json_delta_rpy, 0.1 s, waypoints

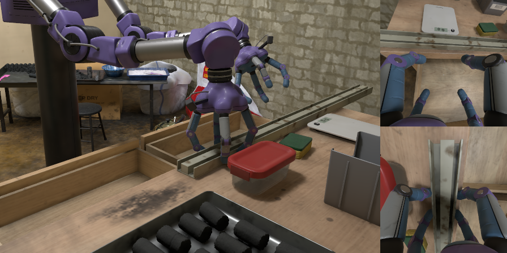R 752 -425 873, 11 -6 -99, -30 95 -9, 73, tips 0 -48 177, 45 8 177, 6 45 177, -43 -6 176. L 818 39 910, 56 -46 -69, 10 -79 60, 122, tips 0 71 179, 70 0 179, 0 -70 179, -70 0 179. Camera 903 -1337 1297, -24 90 -37, 96 27 4

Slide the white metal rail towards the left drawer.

{"right": {"position": {"x": -28.0, "y": -46.3, "z": 0.0}, "rotation": {"roll": 0.0, "pitch": 0.1, "yaw": -0.6}, "grip": 0.30, "thumb": {"thumb_x": 0.0, "thumb_y": 27.5, "thumb_z": -11.6}, "index": {"index_x": -35.0, "index_y": -22.0, "index_z": -18.0}, "middle": {"middle_x": -15.0, "middle_y": -35.0, "middle_z": -17.0}, "ring": {"ring_x": 32.0, "ring_y": 18.0, "ring_z": -16.0}}, "left": {"position": {"x": 3.4, "y": -2.7, "z": -1.0}, "rotation": {"roll": 0.1, "pitch": 0.0, "yaw": 0.1}, "thumb": {"thumb_x": 0.0, "thumb_y": -0.5, "thumb_z": -0.8}, "index": {"index_x": 0.4, "index_y": 0.0, "index_z": 0.0}, "middle": {"middle_x": 0.0, "middle_y": -0.4, "middle_z": 0.0}, "ring": {"ring_x": -0.4, "ring_y": 0.0, "ring_z": 0.0}}}
